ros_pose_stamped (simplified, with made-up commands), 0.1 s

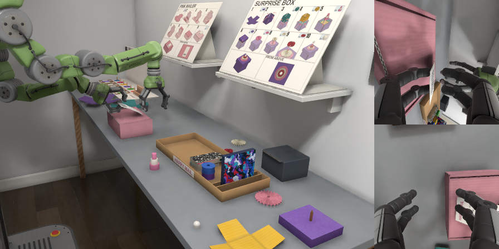R 632 -65 117, 0 0 -100, -100 6 0, 78, tips 19 -47 147, 18 47 147, -18 47 146, -18 -47 147. L 507 -3 131, 86 -14 -49, 49 -2 87, 17, tips 19 17 131, 18 -17 130, -18 -17 131, -18 17 130. Base. Camera 65 -1411 533, 46 83 -33, 88 -48 1
right_pose: {position: {x: 0.6319, y: -0.0649, z: 0.1170}, orientation: {x: 0.685, y: -0.728, z: -0.001, w: 0.000}}
right_gripper: {position: 0.0777}
right_thumb: {thumb_x: 0.0188, thumb_y: -0.0471, thumb_z: 0.1466}
right_index: {index_x: 0.0184, index_y: 0.0465, index_z: 0.1468}
right_middle: {middle_x: -0.0184, middle_y: 0.0469, middle_z: 0.1464}
right_ring: {ring_x: -0.0184, ring_y: -0.0474, ring_z: 0.1467}
left_pose: {position: {x: 0.5075, y: -0.0034, z: 0.1310}, orientation: {x: 0.641, y: 0.576, z: 0.318, w: 0.395}}
left_gripper: {position: 0.0174}
left_thumb: {thumb_x: 0.0186, thumb_y: 0.0165, thumb_z: 0.1305}
left_index: {index_x: 0.0184, index_y: -0.0169, index_z: 0.1303}
left_middle: {middle_x: -0.0184, middle_y: -0.0170, middle_z: 0.1307}
left_ring: {ring_x: -0.0184, ring_y: 0.0170, ring_z: 0.1304}
base: {forward: 0.0000, left: 0.0000, turn_left: 0.000}

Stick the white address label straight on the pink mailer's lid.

right_pose: {position: {x: 0.6312, y: -0.0655, z: 0.1169}, orientation: {x: 0.685, y: -0.729, z: 0.000, w: 0.001}}
right_gripper: {position: 0.0774}
right_thumb: {thumb_x: 0.0187, thumb_y: -0.0463, thumb_z: 0.1469}
right_index: {index_x: 0.0184, index_y: 0.0466, index_z: 0.1467}
right_middle: {middle_x: -0.0184, middle_y: 0.0475, middle_z: 0.1465}
right_ring: {ring_x: -0.0184, ring_y: -0.0473, ring_z: 0.1467}
left_pose: {position: {x: 0.5069, y: -0.0033, z: 0.1205}, orientation: {x: 0.651, y: 0.589, z: 0.298, w: 0.375}}
left_gripper: {position: 0.0175}
left_thumb: {thumb_x: 0.0186, thumb_y: 0.0159, thumb_z: 0.1298}
left_index: {index_x: 0.0184, index_y: -0.0170, index_z: 0.1302}
left_middle: {middle_x: -0.0184, middle_y: -0.0163, middle_z: 0.1299}
base: {forward: 0.0001, left: -0.0001, turn_left: 0.000}
